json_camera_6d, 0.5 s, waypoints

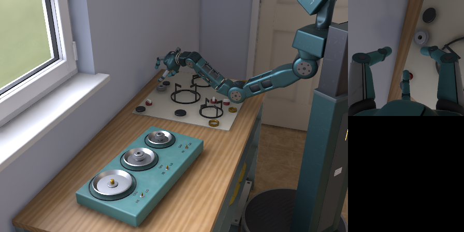R -62 -222 2155, -50 45 74, 58 81 -10, 72, tips 0 -44 153, 39 22 152, -38 22 152. Base. Camera 1004, -1 -87 -49
{"arm": {"position": [-0.062, -0.222, 2.155], "rotation": [0.641, -0.377, 0.668, 0.581, 0.807, -0.102], "gripper": 0.072, "thumb": [0.000, -0.044, 0.153], "index": [0.039, 0.022, 0.152], "middle": [-0.038, 0.022, 0.152]}, "base": [0.000, 0.000, 0.000]}

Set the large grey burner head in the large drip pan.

{"arm": {"position": [-0.064, -0.220, 2.153], "rotation": [0.642, -0.378, 0.667, 0.581, 0.808, -0.101], "gripper": 0.073, "thumb": [0.000, -0.045, 0.152], "index": [0.039, 0.022, 0.153], "middle": [-0.039, 0.022, 0.152]}, "base": [0.006, 0.000, -0.065]}
